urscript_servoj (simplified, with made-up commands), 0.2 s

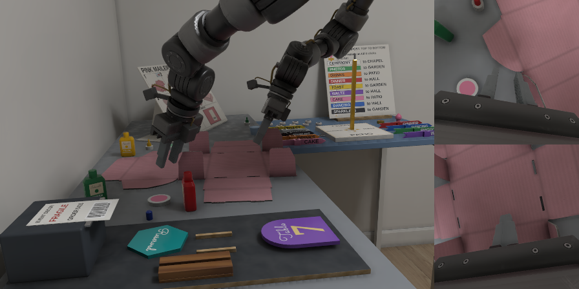R joints 29 25 -70 94 -27 -55 89, 468 -82 59, 43 23 -87, 22 -96 -15, 0. L joints 50 21 -76 61 -38 -30 81, 638 163 68, 41 -18 -89, -38 -93 1, 30. Torso joints 945. Base. Camera 298 918 305, 27 -93 -25, -96 -27 -5
right: servoj([0.5037, 0.4399, -1.2202, 1.6422, -0.4662, -0.9602, 1.5554])
right: rq_move(255)
left: servoj([0.8737, 0.3662, -1.3205, 1.0659, -0.6545, -0.5202, 1.4191])
left: rq_move(185)
set_torso([0.945])
set_base([0.000, 0.000, 0.0000])

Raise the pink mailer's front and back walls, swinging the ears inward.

right: servoj([0.4818, 0.4112, -1.3947, 1.7270, -0.2459, -1.1126, 1.4944])
right: rq_move(254)
left: servoj([0.9528, 0.3020, -1.4278, 0.9356, -0.6740, -0.4302, 1.2075])
left: rq_move(179)
